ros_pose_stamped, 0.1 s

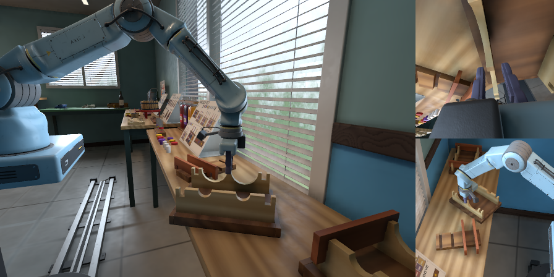R 638 -206 815, -1 0 -100, -52 -85 0, 28. Camera 376 -738 1025, 33 92 -21, 94 -34 0
pose: {position: {x: 0.6380, y: -0.2057, z: 0.8155}, orientation: {x: 0.962, y: -0.272, z: -0.005, w: 0.000}}
gripper: {position: 0.0278}

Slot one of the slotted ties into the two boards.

pose: {position: {x: 0.6363, y: -0.1914, z: 0.8595}, orientation: {x: 0.955, y: -0.297, z: -0.005, w: 0.000}}
